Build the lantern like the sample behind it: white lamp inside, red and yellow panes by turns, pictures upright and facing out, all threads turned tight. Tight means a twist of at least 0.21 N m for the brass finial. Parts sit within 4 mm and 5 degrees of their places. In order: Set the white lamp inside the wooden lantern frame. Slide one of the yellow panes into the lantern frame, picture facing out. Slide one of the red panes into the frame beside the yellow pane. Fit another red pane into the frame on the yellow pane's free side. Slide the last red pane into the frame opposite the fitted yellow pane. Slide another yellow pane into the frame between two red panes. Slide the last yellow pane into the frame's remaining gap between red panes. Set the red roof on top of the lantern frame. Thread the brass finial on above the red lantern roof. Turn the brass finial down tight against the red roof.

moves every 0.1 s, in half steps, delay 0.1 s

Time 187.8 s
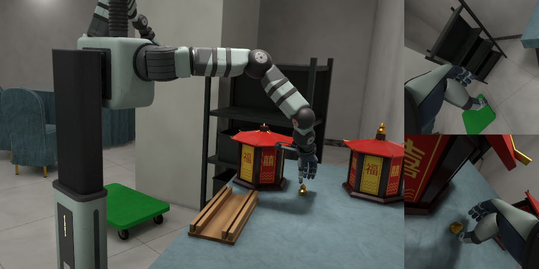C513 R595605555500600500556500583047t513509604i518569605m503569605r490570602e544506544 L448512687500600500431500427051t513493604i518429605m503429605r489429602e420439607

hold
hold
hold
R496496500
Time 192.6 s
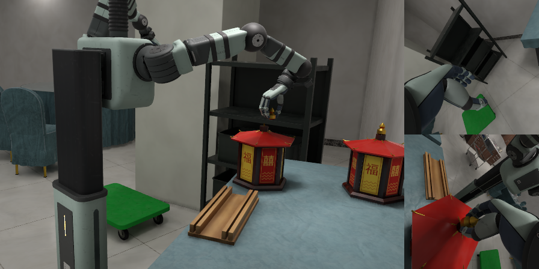C513 R565553578500600501407500462021t513522604i518556605m503556605r490551602e539485550 L448512687500600500432500427051t513493604i518429605m503429605r489429602e420439607

R475500513500454500500e472484557
R483508508500468500500e477492547
R490512503500482500500e487502532
R494510501500492500500e494506519
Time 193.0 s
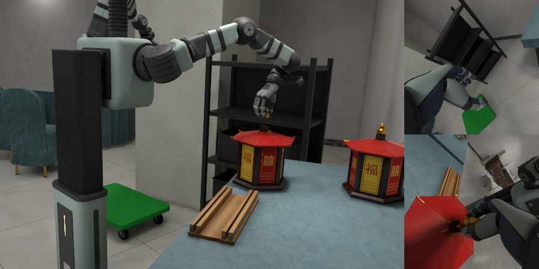C513 R561553581499600501424500435021t513522604i518556605m503556605r490551602e533480563 L448512687500600500432500427051t513493604i518429605m503429605r489429602e420439607

R496506498e495502511
R496502498
hold
hold
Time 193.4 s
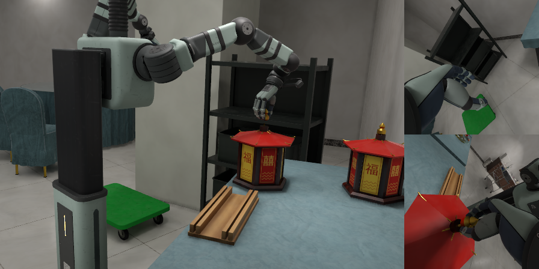C513 R561555582499600501426500433021t513522604i518556605m503556605r490551602e531480566 L448512687500600500431500427051t513493604i518429605m503429605r489429602e420439607

Re496498504
hold
hold
R496498498
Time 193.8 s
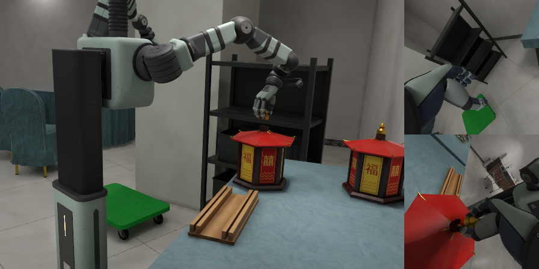C513 R561555582499600501426500433021t513522604i518556605m503556605r490551602e530479567 L448512687500600500432500427051t513493604i518429605m503429605r489429602e420439607

hold
hold
hold
R496498496
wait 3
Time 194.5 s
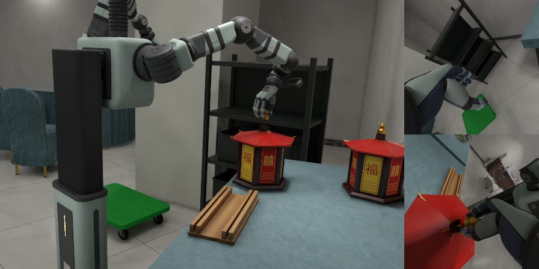C513 R561555581499600501425500433021t513522604i518556605m503556605r490551602e530479567 L448512687500600500432500427051t513493604i518429605m503429605r489429602e420439607

R496502500496500500500
R496506500494500499500
R498510500
R498512500
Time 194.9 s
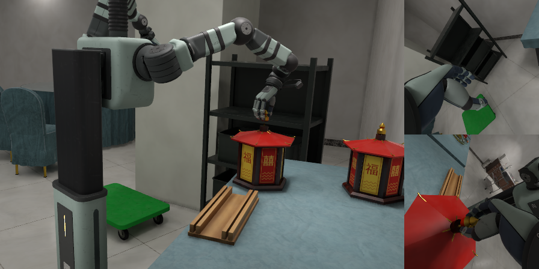C513 R561556581500600498425499433021t513522604i518556605m503556605r490551602e531480567 L448512687500600500432500427051t513493604i518429605m503429605r489429602e420439607

R496514498
R496514498
R496510498
R496504498t502515496i498488497m501493498
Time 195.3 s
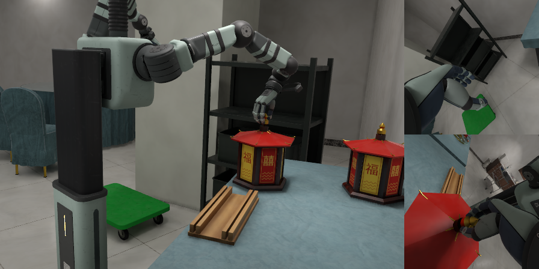C513 R561559582500600498425499433021t512523604i518556605m503556605r490551602e531482569 L448512687500600500432500427051t513493604i518429605m503429605r489429602e420439607

hold
hold
R498500498502520500500t503518495i499488496
R498502498502542500500
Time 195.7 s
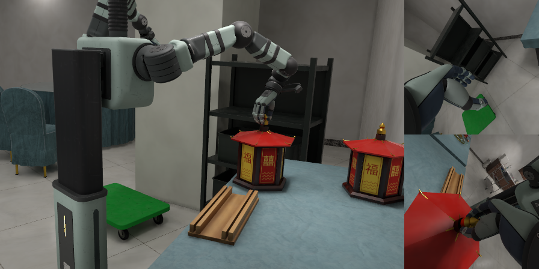C513 R561560581500600498424499434021t512522604i517556606m503556605r490551602e531483569 L448512687500600500432500427051t513493604i518429605m503429605r489429602e420439607

R498504496502564500500i500487496
R498506496502582500500
R496506496502598500500
R496504496502606500500
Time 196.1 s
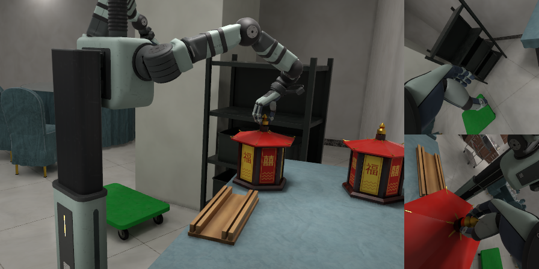C513 R561560581500600499402499482021t513522604i518556605m503556605r490551602e535481558 L448512687500600500432500427051t513493604i518429605m503429605r489429602e420439607

R496504496500610500500
R496504496500612500500
R494504497500612502500
R494504497500612502500
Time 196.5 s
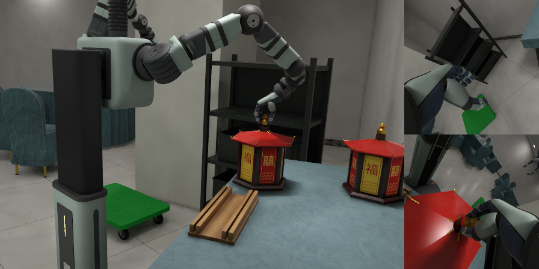C513 R561560581500600500420500559021t512522604i518555605m503555605r490551602e535473543 L448512687500600500432500427051t513493604i518429605m503429605r489429602e420439607

R494502499500612502500
R494502499500612500500
R494502499500612500500
R494504499500610502500
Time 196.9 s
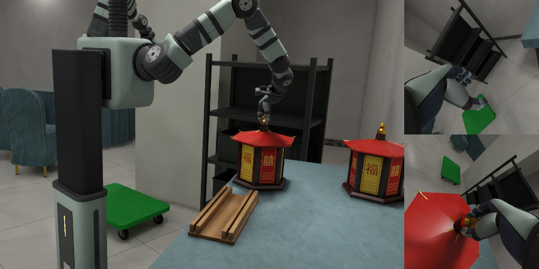C513 R560560581500600501490499599021t512522604i518555605m503556605r490551602e528461533 L448512686500600500431500427051t513493604i518429605m503429605r489429602e420439607

R494504501500610502500
R494504501498608502500
R492504501500602502500e468472558
R492506501500594502500e468482574
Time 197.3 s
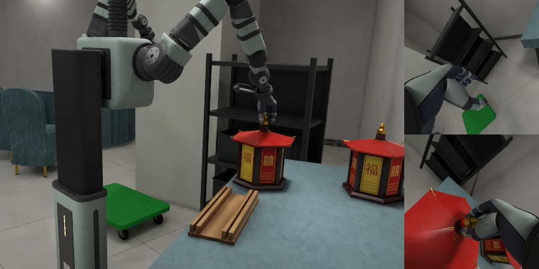C513 R560560582500600501565500576021t511522604i518555605m503556605r490551602e520453536 L448512686500600500432500427051t513493604i518429605m503429605r489429602e420439607

R492506501500592502500e461488601
R492506501498588502500t506518494
R492508501498590502500
R492508501498598502500
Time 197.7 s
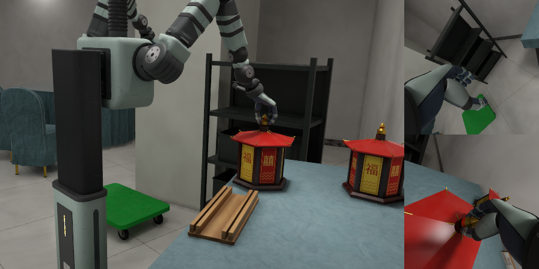C513 R561560582500600501598500519020t512523604i518555605m503556605r490551602e511449554 L448512687500600500432500427051t513493604i518429605m503429605r489429602e420439607

R492508503498606502500
R494508503500610502500
R494508503500610502500
R496508502500610502500t503516496m501492497
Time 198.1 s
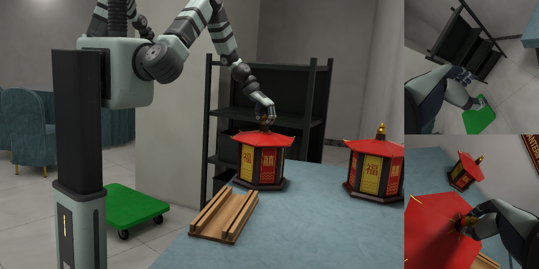C513 R561560582501600501582499443020t514524604i518556605m503557605r490551602e504455573 L448512687500600500431500427051t513493604i518429605m503429605r489429602e420439607

R496508502500610502500
R498508502500610502500
R498508502500608504500
R498506502500610504500
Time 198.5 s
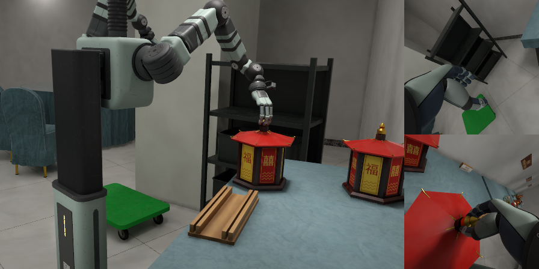C513 R561560581501600500514499401020t514523604i518556605m504556605r490551602e510465580 L448512687500600500432500427051t513493604i518429605m503429605r489429602e420439607

R498506500500610502500
R498506500500610502500t501517494i499486495
R498506500500608502500
R498506498500600502500
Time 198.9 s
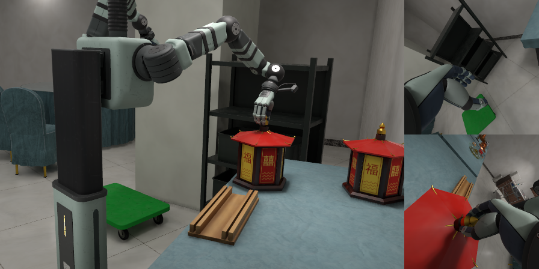C513 R561560581500600499437500423020t514523604i518556605m504556605r490551602e521478580 L448512687500600500432500427051t513493604i518429605m503429605r489429602e420439607

R498504498500594500500
R498504498500572500500e541520451
R500504498502552502500e533506450
R500504498502528500500
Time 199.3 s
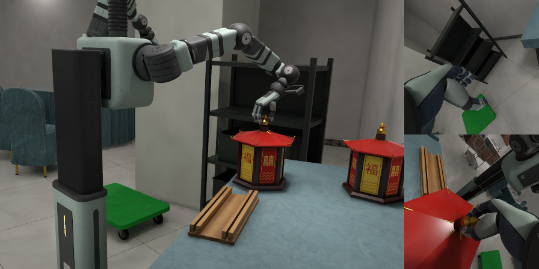C513 R561560581500600499403500474020t514523604i518556605m504556605r490551602e530484571 L448512687500600500432500427051t513493604i518429605m503429605r489429602e420439607

R498504500500510500500
hold
hold
R500504500500498500500t501513497i499490498m500495499
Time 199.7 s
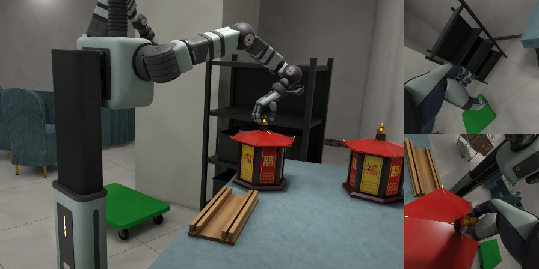C513 R561560581499600500402499483020t514523604i518556605m504556605r490551602e533484567 L448512687500600500432500427051t513493604i518429605m503429605r489429602e420439607

Rt500505499i500497499m500498499
R498504498500496500500t500499500i500500499m500500499
R498504498500492500500i500500499m500501500r500501500
R498504498500480498500t500499500i500501500r500502500
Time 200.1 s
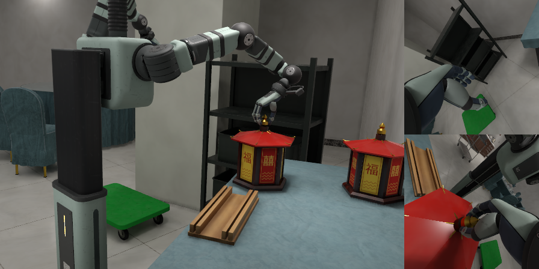C513 R561560581499600500402499481023t514521604i518557605m504557605r490551602e532484567 L448512687500600500432500427051t513493604i518429605m503429605r489429602e420439607

R498502498500464498500m500501500r500502500
R496498500500440498500t500497500i500503501m500503500r500504500
R496496500500418498500t499492500i500507501m500507500r500508500
R494496501500404498500t499493500m500508500r500511500
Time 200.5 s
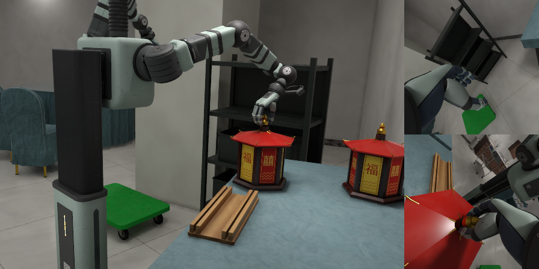C513 R561561581500600500415500448028t514519604i518560605m504560605r490554602e528482572 L448512687500600500432500427051t513493604i518429605m503429605r489429602e420439607

R494498501498396498500m500505500r500510500
R496500498500392498500t500499500m500501500
R498500498500392500500
R498498498500392500500m499499500
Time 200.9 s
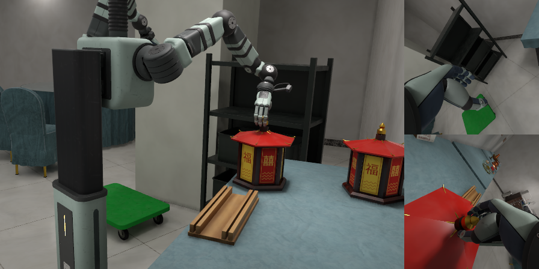C513 R561561581501600500477500403039t513514604i518565606m504565605r490565602e517473580 L448512687500600500432500427051t513493604i518429605m503429605r489429602e420439607

R498498498500392498500e444448502
R498500500502392498500
R498500500502394498500
R498498498502392498500
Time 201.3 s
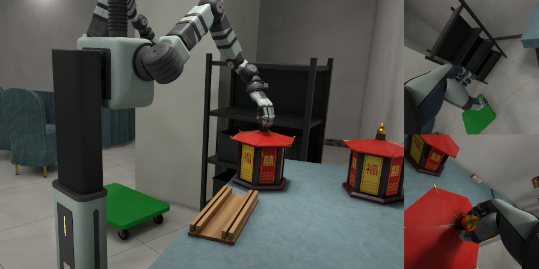C513 R561561582501600500556500417038t513514604i518565606m503565605r490566602e506461580 L448512687500600500431500427051t513493604i518429605m503429605r489429602e420439607

R498498498500394498500
R500498498500392500500
R500498498502392500500
R500498498502400498500e536478426
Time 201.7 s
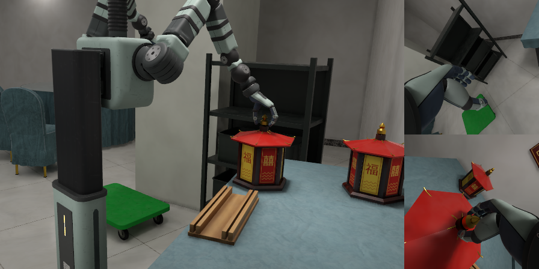C513 R560561582500600501599501485038t513514604i518565606m503565605r490566602e502453572 L448512687500600500431500427051t513493604i518429605m503429605r489429602e420439607

R500496498502408498500
R500496500502410498500
R500496500502410498500
R500496498500408498500
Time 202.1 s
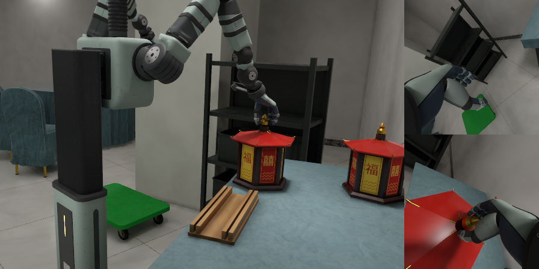C513 R560561582499600501586500551038t513514604i518565606m503565605r490566602e512449552 L448512687500600500431500427051t513493604i518429605m503429605r489429602e420439607

R498498498500400498500
R498498500500392498500
R498498500500388496500
R496498498500390498500
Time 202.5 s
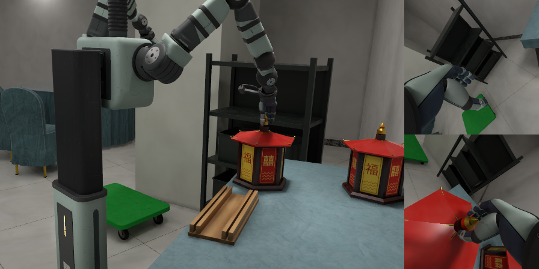C513 R561561581498600501527500596038t513514604i518565606m503565605r490566602e522455536 L448512686500600500431500427051t513493604i518429605m503429605r489429602e420439607

R494498499500390498500
R496498498500392498500
R496500496500390500500
R496500496498392500500
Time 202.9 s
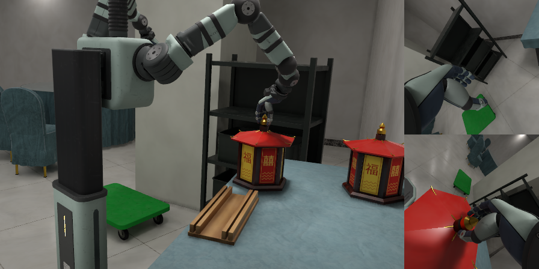C513 R561561581499600500447499585038t513514604i518565606m503565605r490566602e530465538 L448512687500600500432500427051t513493604i518429605m503429605r489429602e420439607

R496500496498392498500
R496498498498392498500
R496498498498390500500
R498498500498394500500
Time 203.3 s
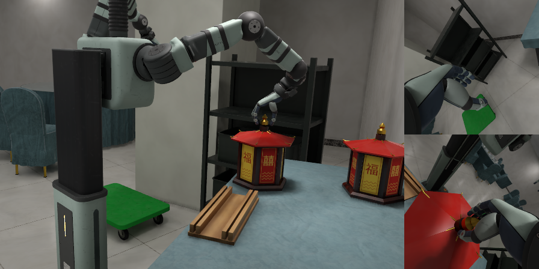C513 R561561581500600499402500519038t513514604i518565606m503565605r490566602e536477548 L448512687500600500431500427051t513493604i518429605m503429605r489429602e420439607

R498500498500400500500
R496500498500412500500t500502500i499498499m500498500r500498500
R494498499498432498500t500504500i499497499m500499500e475504563
R494498499498452498500t500510499i500494499m500498500e472492553
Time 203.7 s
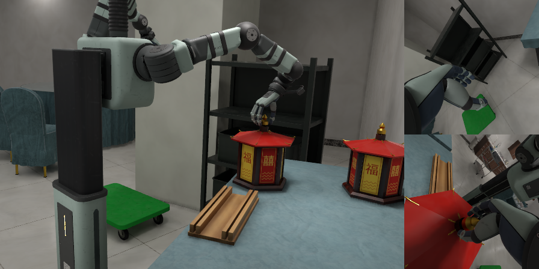C513 R561561581500600499414499449036t513515604i518564605m503564605r490565602e535484561 L448512687500600500432500427051t513493604i518429605m503429605r489429602e420439607

R494496501500478500500t500501500i500499500m500499500
R496498498500494500500
Rt499496500
Ri500501500
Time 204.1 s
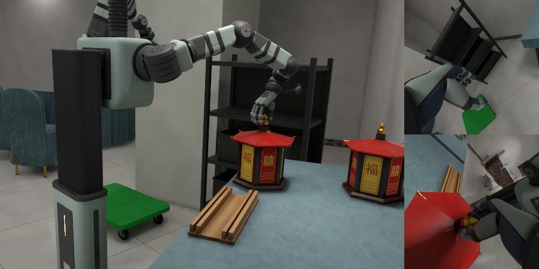C513 R561561581500600499423499436032t513517604i517562605m503563605r490564602e531483569 L448512687500600500432500427051t513493604i518429605m503429605r489429602e420439607

Rt500499500
Rr500499500
R496496500t500503500i500497500m500497500r500496500
R496494500502500500500i500499500m500499500r500494500
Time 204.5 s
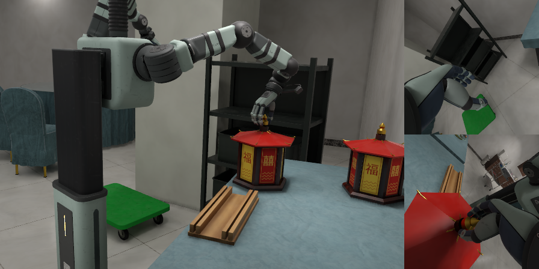C513 R561561581500600499423499437034t513516604i517562605m503562605r490563602e531483569 L448512687500600500432500427051t513493604i518429605m503429605r489429602e420439607

Rt501508499i500497500m500498500
Rt500501500i500499500m500498500
Rt500503500i500496500m500495500r500496500
Rt500497500r500494500
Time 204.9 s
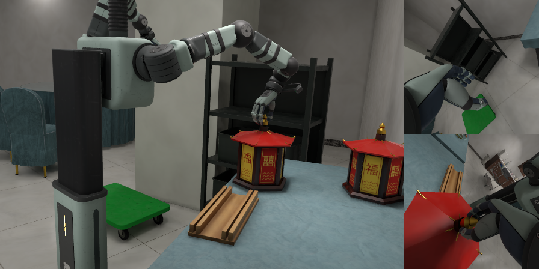C513 R561560581500600500423500437027t513520604i517559605m503560605r490558602e531482568 L448512687500600500432500427051t513493604i518429605m503429605r489429602e420439607

Ri500496500m500495500r500494500
Rt500501500i500501500m501500500r500498500
R498498498t500509499i500497499m500499499
Rt501516496i500493498m500497498
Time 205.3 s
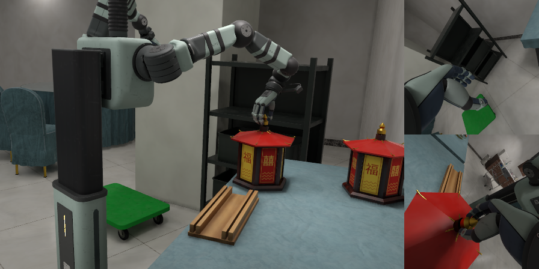C513 R561560581500600500423500437025t513519604i517557605m503557605r490552603e531482568 L448512687500600500432500427051t513493604i518429605m503429605r489429602e420439607

Rt501513497i500494499
Ri500493499m500495499r500499500
R496498496500512500500i500492498
R496500496500530500500t501512497m501494499
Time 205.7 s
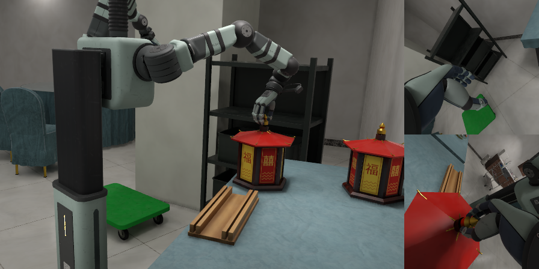C513 R561560581500600500422500437022t513522604i518557605m503557605r490552603e531482568 L448512687500600500432500427051t513493604i518429605m503429605r489429602e420439607

R496502496500554500500t501513497i499492498
R496502496500576500500t502514496i499492498
R496502496502590500500t503516496i499491498m500495498
R496502498502602500500t504518495m500494498
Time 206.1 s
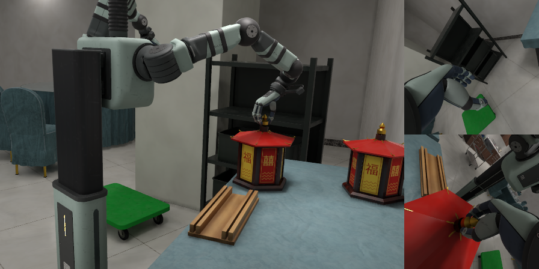C513 R561560581500600499402500478021t511522604i518556605m504556605r490552603e535481559 L448512687500600500431500427051t513493604i518429605m503429605r489429602e420439607

R496502498500608502500t504519495i499490497
R496500498500610502500
R496500500500610500500
R496500500500612500500
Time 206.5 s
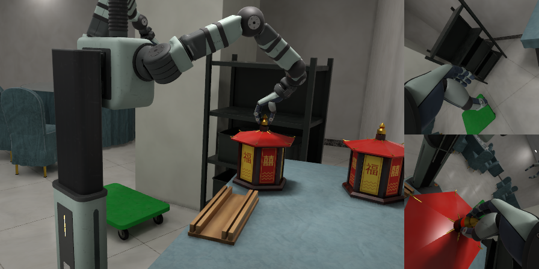C513 R561560581499600500416499555021t512523604i517556605m503556605r490552603e535474544 L448512686500600500432500427051t513493604i518429605m503429605r489429602e420439607

R496500500502612500500e470448445
R496500502502608500500
R496500502500608500500
R498500502500608502500
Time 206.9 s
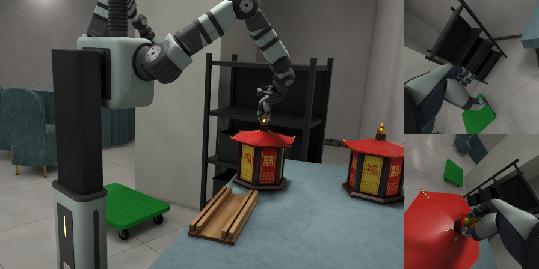C513 R561561581499600501485499599021t512523604i517556605m503556605r490552603e529462533 L448512686500600500431500427051t513493604i518429605m503429605r489429602e420439607

R498500502500608502500
R498500502500610500500
R498502502500604500500
R498502502500598500500e468478574
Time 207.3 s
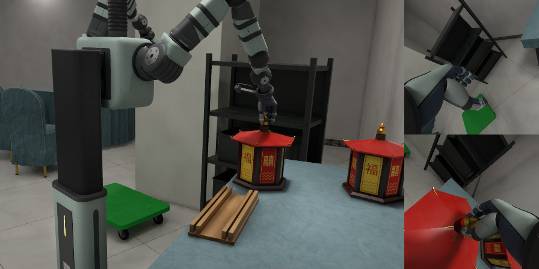C513 R560560581499600501561500579021t512523604i517557605m503556605r490552603e521454534 L448512687500600500432500427051t513493604i518429605m503429605r489429602e420439607

R498502502500592502500
R498504502500590502500
R498504502498588500500
R498504500498594502500
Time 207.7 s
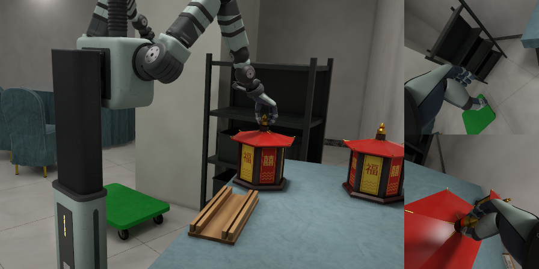C513 R561560581500600501598500522021t512523604i517557605m503556605r490552603e512449552 L448512687500600500432500427051t513493604i518429605m503429605r489429602e420439607

R498506500498602502500
R498506500498608502500
R498506500498610502500
R498506500500610502500
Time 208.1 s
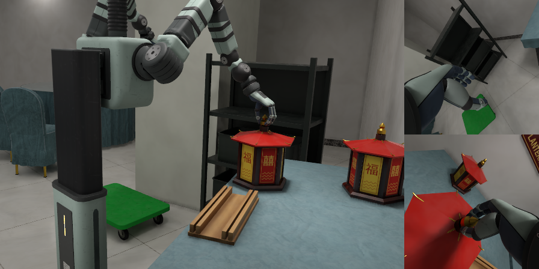C513 R561560581501600500585500448021t513523604i517557605m503556605r490552603e505454572 L448512687501600500432500427051t513493604i518429605m503429605r489429602e420439607

R498506500500608502500
R498506498500612502500
R498504498500610504500
R498504498500610504500
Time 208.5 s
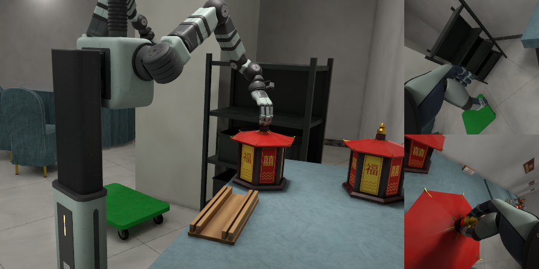C513 R561560581502600500520500402021t512523604i517556605m503556605r490552603e510464579 L448512687500600500432500427051t513493604i518429605m503429605r489429602e420439607

R498504498500610504500
R498504498500610502500
R496504498502608502500
R496504498502604502500
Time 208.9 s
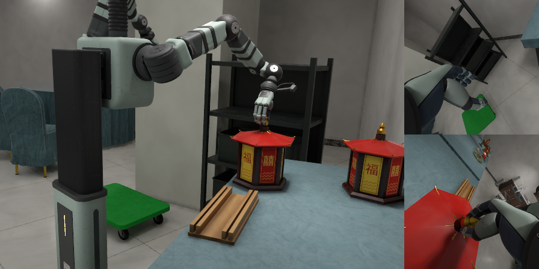C513 R561560581501600499441500419021t512523604i517556605m503556605r490552603e520477580 L448512687500600500432500427051t513493604i518429605m503429605r489429602e420439607

R496504498502596504500
R496502500502578504500t504518494i500489497e540528459
R498502500502558502500e533512454
R496502500502536502500
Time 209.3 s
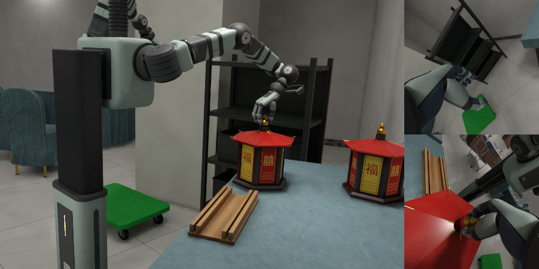C513 R561560581500600499404500471021t512523604i518556605m503556605r490552603e530484572 L448512687500600500431500427051t513493604i518429605m503429605r489429602e420439607

hold
R498502500
R498502500502500500500
hold
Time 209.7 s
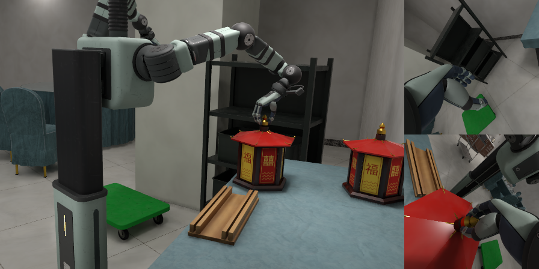C513 R561560581500600499402499482021t513523604i518556605m503556605r490552603e532484567 L448512687500600500432500427051t513493604i518429605m503429605r489429602e420439607

hold
Rt504516495i499490497m500495498
R498502500502498500500t502507498i499495499m500498499
R498502500502496500500t500499500i501500500m501500500
R498502500502492502500i500501500m500501500r500501500
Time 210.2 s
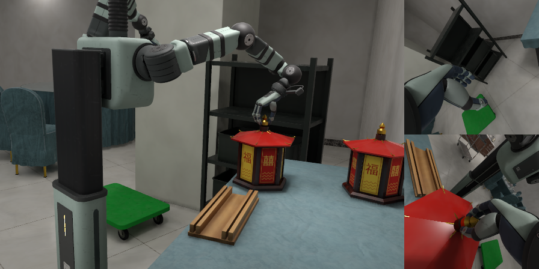C513 R561560581500600499402500482021t513522604i518557605m503556605r490552603e532484567 L448512687500600500432500427051t513493604i518429605m503429605r489429602e420439607

R498502500502480502500i500501500
R496500500502464500500t500499500i500501500m500501500r500502500
R496498500502440500500t500498500i500502500m500502500r500503500
R496498500502418500500t500494500i500505500m500506500r500507500
